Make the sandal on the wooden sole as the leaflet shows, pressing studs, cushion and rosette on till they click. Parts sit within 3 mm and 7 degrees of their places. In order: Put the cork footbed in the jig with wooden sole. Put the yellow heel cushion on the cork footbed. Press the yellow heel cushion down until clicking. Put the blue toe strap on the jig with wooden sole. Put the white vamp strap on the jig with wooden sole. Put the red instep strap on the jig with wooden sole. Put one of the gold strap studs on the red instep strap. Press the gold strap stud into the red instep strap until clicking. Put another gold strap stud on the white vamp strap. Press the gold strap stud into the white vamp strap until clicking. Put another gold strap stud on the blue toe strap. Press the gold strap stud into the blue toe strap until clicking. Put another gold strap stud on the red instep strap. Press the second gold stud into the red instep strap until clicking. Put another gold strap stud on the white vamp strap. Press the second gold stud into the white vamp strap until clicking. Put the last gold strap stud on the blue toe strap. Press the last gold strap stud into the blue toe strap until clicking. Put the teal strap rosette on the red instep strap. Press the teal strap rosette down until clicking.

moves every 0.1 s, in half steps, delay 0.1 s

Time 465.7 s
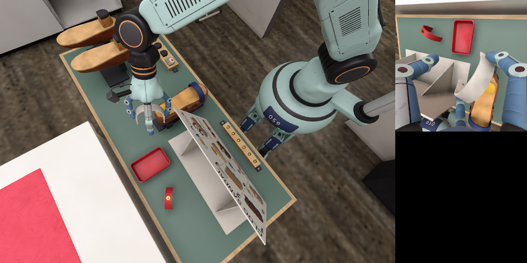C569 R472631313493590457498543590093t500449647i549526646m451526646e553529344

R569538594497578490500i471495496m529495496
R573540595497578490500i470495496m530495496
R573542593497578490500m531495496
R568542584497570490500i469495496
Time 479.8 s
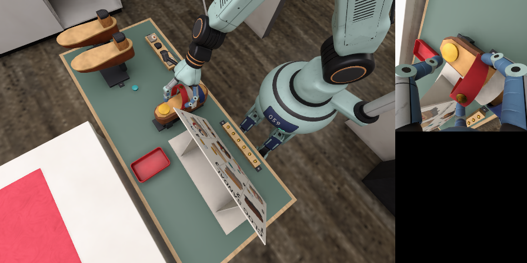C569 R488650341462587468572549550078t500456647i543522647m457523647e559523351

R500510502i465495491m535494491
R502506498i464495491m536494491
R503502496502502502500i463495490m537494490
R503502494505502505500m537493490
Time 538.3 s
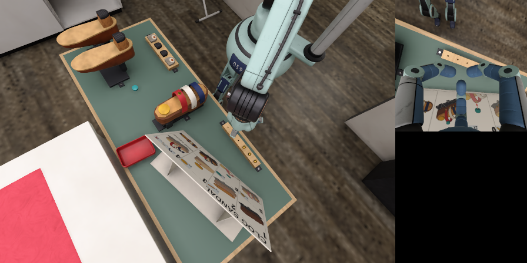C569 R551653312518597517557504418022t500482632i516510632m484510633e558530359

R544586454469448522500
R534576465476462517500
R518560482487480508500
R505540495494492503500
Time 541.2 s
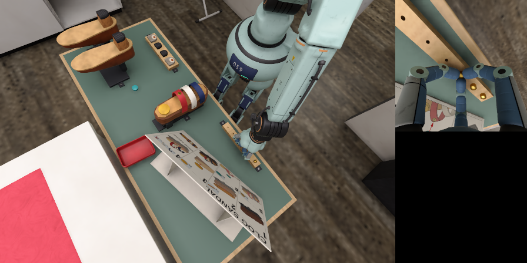C569 R560681302500600500582500443008t500488632i510506632m490506632e564542345

R500488500
R500482500
R500476500
R496464503502498502500
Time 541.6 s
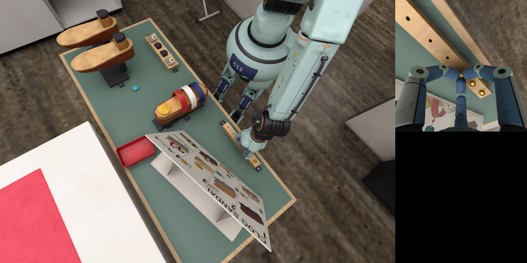C569 R560677302500600500582500443008t500488632i510506632m490506632e564540347

R487458506508492501500
R465464513525474505500
R442476520541458509500
R425482526554446511500i494497496m506497496
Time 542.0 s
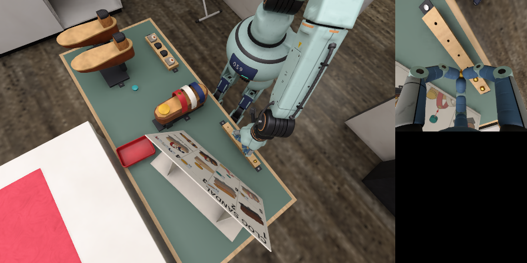C569 R553670306495598517591511460008t500488632i510506632m490506632e563539348

R415486529560440512500t500504497i493496495m507496495
R411488532566440511500t500505496i492496494m508496494
R412488534568444513500
R412488536573448515500t500505497
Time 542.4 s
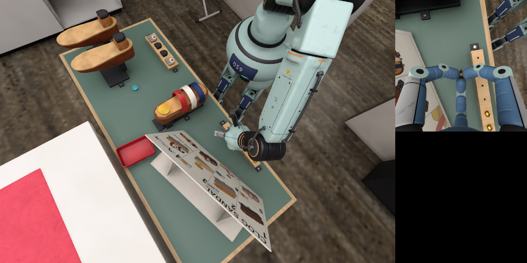C569 R533666314472580553596525512007t500488631i510506632m490505632e560552340

R410488536575452516500
R406490537579458516500
R406492539579462518500
R412496538575468518500
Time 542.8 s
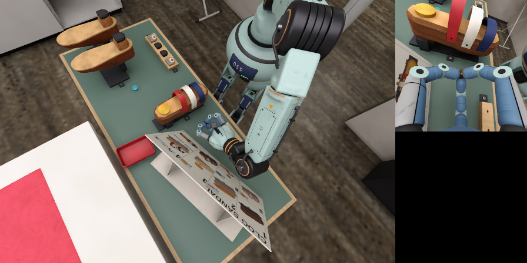C569 R512662323445538574583515554007t500488632i510506632m490505632e557571331

R422502535567474517500
R449518523544484512500
R477530511521492507500
R492522503
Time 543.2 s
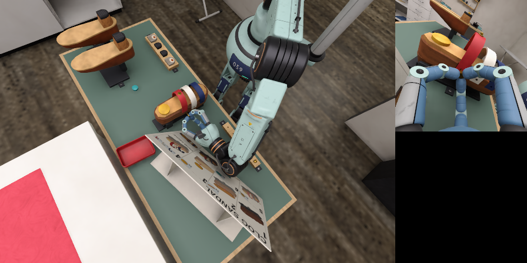C569 R500664328434507575575501566007t500488632i510506632m490505632e552587329

R498508502502498502500
hold
R500500500
R500500500
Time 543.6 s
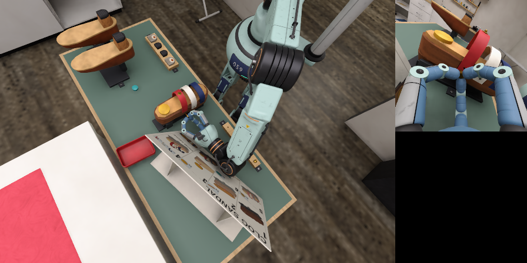C569 R500665329433506574574500567007t500488632i510506632m490505632e552589329

R499500510
R499500520
R498502518
R497504510
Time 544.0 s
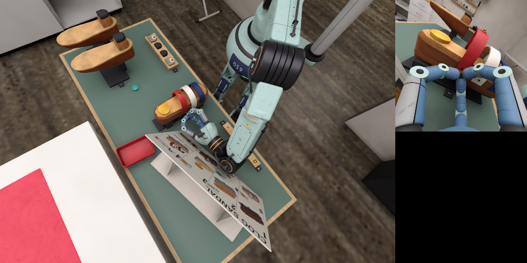C569 R500665332433506574574500567007t500488632i510506632m490505632e552587329

R495504507
R495500505
R497500504
R497500504
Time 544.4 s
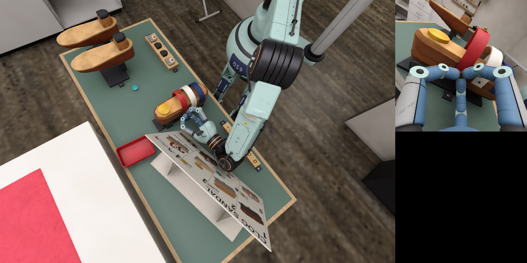C569 R499666333433506574574501567007t500488632i510506632m490505632e551587329

hold
R498500500
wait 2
R498500502
R495500507t500504498i494496496m506497496
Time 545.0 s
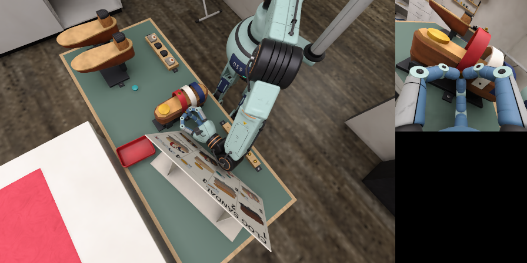C569 R498666333433506574574501567007t500488632i510506632m490505632e551587330

Rt500501500i498499499m502499499
Rt500499500i501501500m499501500
Rt500497499i503502500m497502500
hold
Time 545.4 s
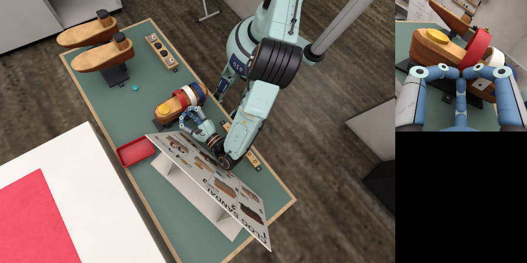C569 R498666334433506574574501567008t500488632i510506632m490506632e550586330

Rt500498500
R500500498t500499501m498501501
R505500493t500499501i501501501
R509500489t500499501
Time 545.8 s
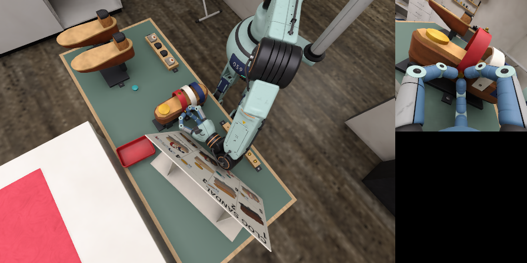C569 R498666334433506574574501567014t500485632i513507632m487507632e550587330

R507500491
hold
hold
Rt500505500i496497500m504498500
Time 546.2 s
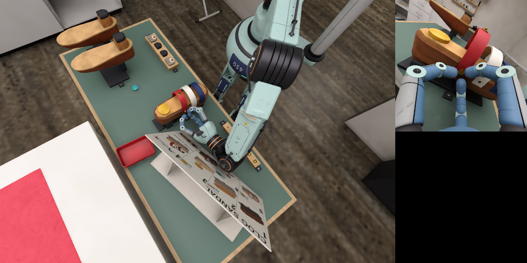C569 R499666332433506574574500567016t500484633i513508633m487508633e551587329

hold
Rt500505500i495497500m504497500
Rt500505500i495497500m504497500
Rt500505500i495498500m504497500
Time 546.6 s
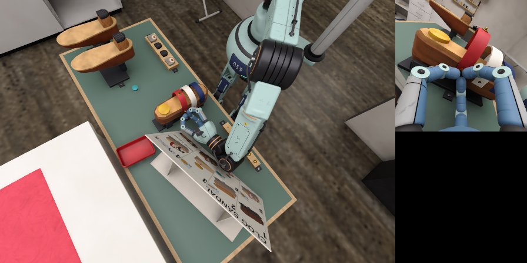C569 R499666332433506574574501567004t500490633i509505633m491505633e551587329

Rt500505500i495497500m505498500
R498500502t500501499i499499499m501500499
R493500509t500503498i496497497m504498497
R488500518i495497497m504497497
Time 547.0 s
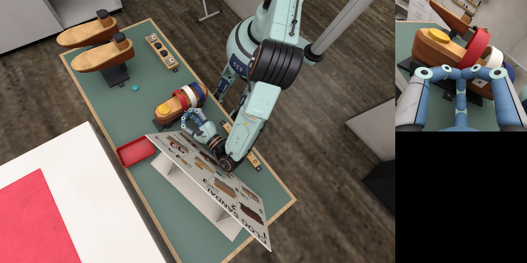C569 R499666333433506574574501567000t500493632i507504633m493504633e551587329

R483500522t500503499
R478502529m505498498
R472502536t500505498i493496496m508497496
R469502540t500507497i490495494m511495494
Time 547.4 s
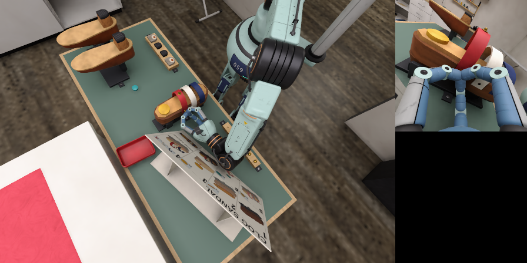C569 R498666334432506574574501568000t500494630i507503630m492503630e550586330

R469502540
Rm511495496
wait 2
R486502516
R503502496498502498500i490495497
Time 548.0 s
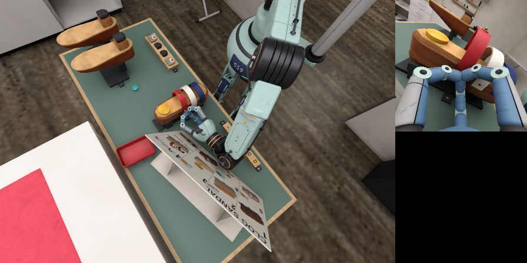C569 R498666334433506574574501567000t500494629i507503630m492503630e550586330

R525500476485506496500t500502500i494497498m506498498
R553498457469514494500t500494501i503502500m497502500
R583498443446522491500t500488501i509505500m492505500
R601498440426532488500i510505500m492505500
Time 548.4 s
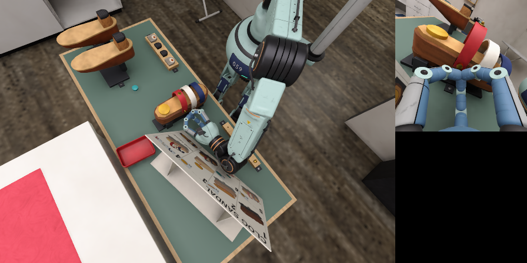C569 R506666328439521576579509561002t500491632i507504632m492504632e556580329

R607498443416538487500i507504501
R607498443416542487500
R606500446420548486500
R606500446419554485500
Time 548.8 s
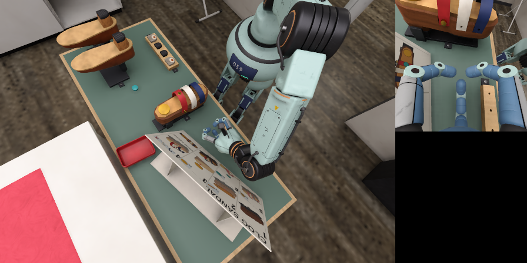C569 R530667314463569562593529523020t500482633i515509632m485509632e562558336

R604502448423560486500
R602502450427564485500
R596504451431562485500
R587508456438556486500
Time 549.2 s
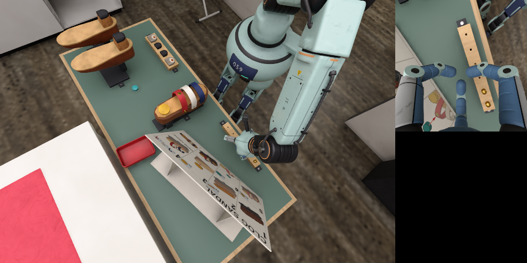C569 R554669301491596525593518467020t500482633i515509632m485509632e566542345

R559522472458538489500
R527532488479518493500
R507524495
R502510500498502498500
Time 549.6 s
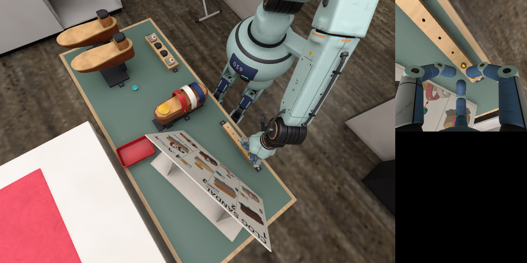C569 R564673295499600500582501443020t500482633i515509632m485509632e567540346

hold
hold
R502518500
R506534499
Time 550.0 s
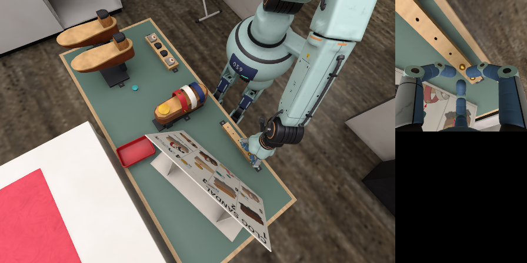C569 R565674295500600500582500443020t500482633i515509632m485509632e567541346

R504534499
R502526500
R500514500
hold
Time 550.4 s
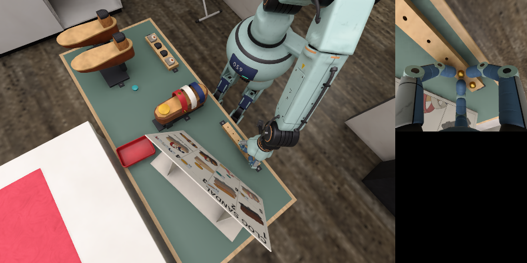C569 R565681295500600500582500443020t500482633i515509632m485509632e567545343

hold
Rt500506500i496498500m504498500
hold
Ri496497500m504498500
Rt500504500i496497500m504497500
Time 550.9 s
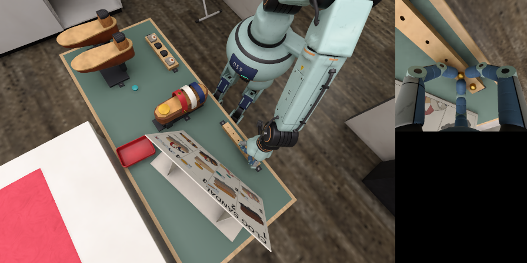C569 R565681295500600500582500443012t500487633i512507633m488507633e567545343

Rt500499500i496497500m500499500
Rt500500499i499499499m501499499
Rt500503497i496498496m505497496
Rt500506496i495497495m507497495
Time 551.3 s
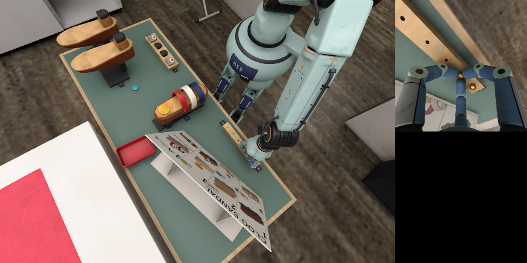C569 R565681295500600500582500443009t500487632i510506632m489506632e567545343

Rt500505497
Rt500504498
hold
Rm505496497
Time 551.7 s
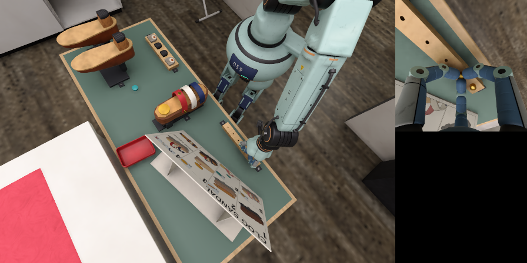C569 R565681295500600500582500443008t500489632i510505632m490506632e567545343

hold
R500496500
R500492500
R500486502
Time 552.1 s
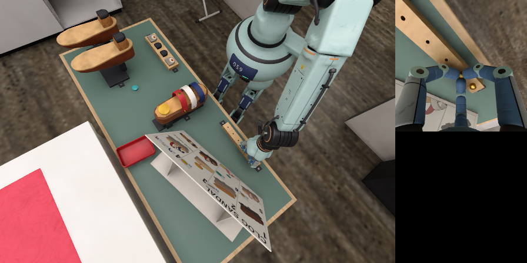C569 R565680295500600500582500443008t500489632i510505632m489506632e567544343

R500480502
R498470502502498500500
R492458503506496501500
R472458518521488505500
